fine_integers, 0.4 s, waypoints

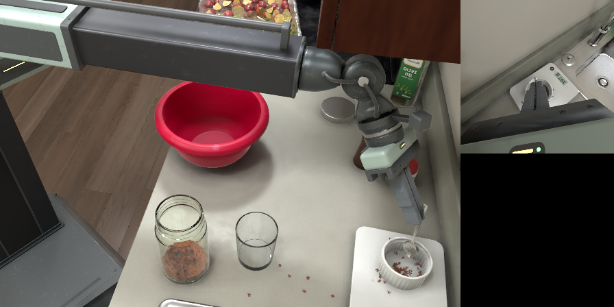R 981 422 161, 64 -8 -76, 7 -98 16, 1. Camera 1102 -145 821, -49 49 -72, 71 70 0
98064,42222,16143,28301,1806,10191,135

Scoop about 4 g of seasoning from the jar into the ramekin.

97715,42162,16670,28156,1477,10586,0
